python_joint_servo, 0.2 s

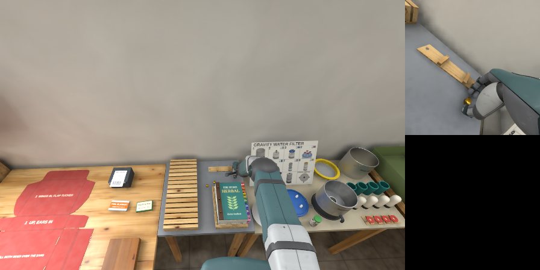R joints -5 91 60 -8 0, 714 74 15, 0 0 -100, 100 9 0, 27, tips 15 26 124, 21 68 126, 4 68 125. Torso joints 873. Base. Camera 21 185 1028, 71 11 -70, 15 -99 0
arm.servo_j([-0.089, 1.583, 1.047, -0.131, 0.002])
arm.gripper.move(0.027)
arm.move_thumb(0.015, 0.026, 0.124)
arm.move_index(0.021, 0.068, 0.126)
arm.move_middle(0.004, 0.068, 0.125)
torso.move(0.873)
base.move(0.000, 0.000, 0.000)

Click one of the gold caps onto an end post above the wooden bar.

arm.servo_j([-0.088, 1.582, 1.049, -0.133, 0.002])
arm.gripper.move(0.018)
arm.move_thumb(0.015, 0.031, 0.124)
arm.move_index(0.021, 0.062, 0.126)
arm.move_middle(0.004, 0.064, 0.125)
